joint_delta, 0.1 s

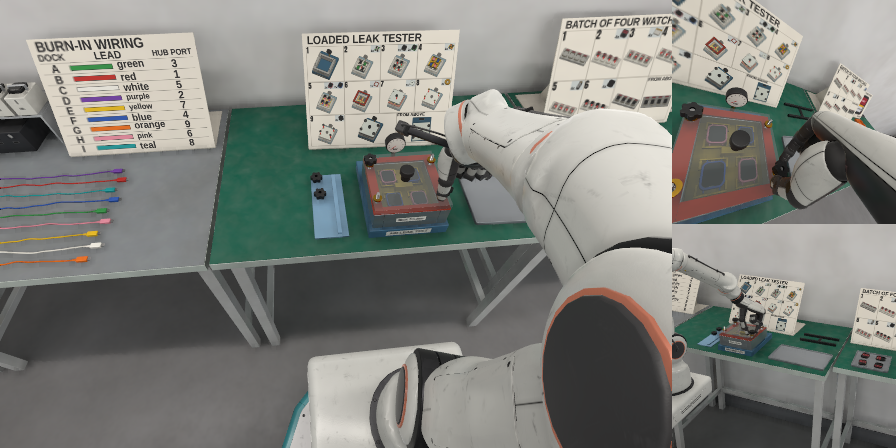R joints 16 -14 135 -34 31 33, 490 -151 121, 0 1 -100, 80 -59 -1, 12, tips 21 44 176, 21 91 178, 10 63 89, -14 60 80, -31 60 73. Torso joints 416. Base. Head -6 54. Camera 14 148 673, 59 -6 -81, -10 -99 0

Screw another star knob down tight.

R449517486345598719489t503526491i505471490m500500500r500500500l501500500 B500500500 E500500
